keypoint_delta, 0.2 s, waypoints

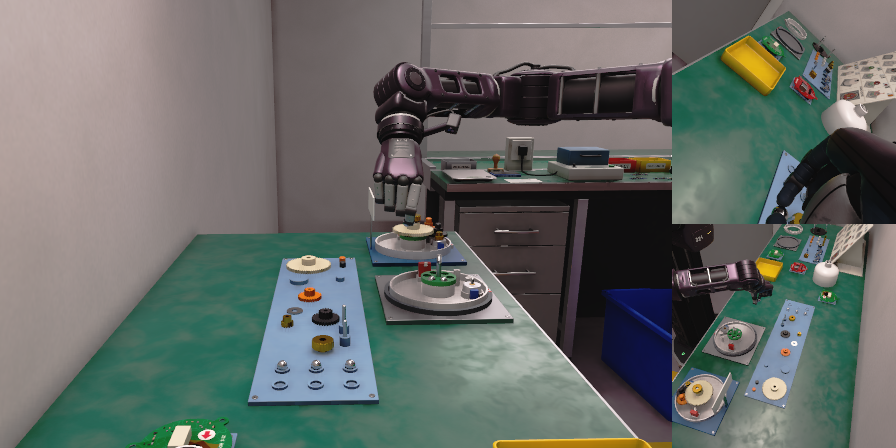R 96 186 730, -1 100 0, -10 0 -100, 3, tips 15 26 91, 15 47 92, 6 37 55, -8 35 49, -18 34 44. Base. Camera 332, 0 24 97, 100 1 0

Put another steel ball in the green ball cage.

R536496541499500496505500505t500505498i500495498m500500501r500500500l500500501
